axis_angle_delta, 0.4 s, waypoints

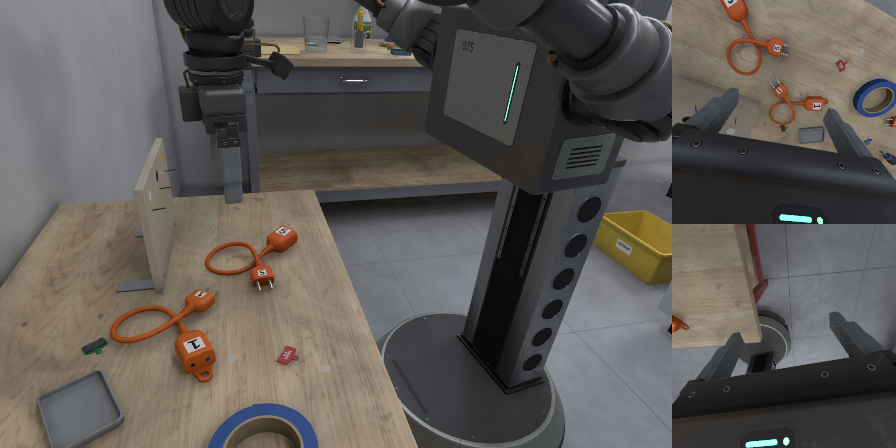R 520 -337 207, 0 0 -100, 0 -100 0, 110. L 622 122 209, 0 0 -100, 0 100 0, 110. Base. Camera 680 664 440, -32 -81 -49, -93 35 4

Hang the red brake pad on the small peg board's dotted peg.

right position: -0.1 0.0 -0.9
left position: 0.0 0.0 -1.0
base: 0.0 0.0 0.0
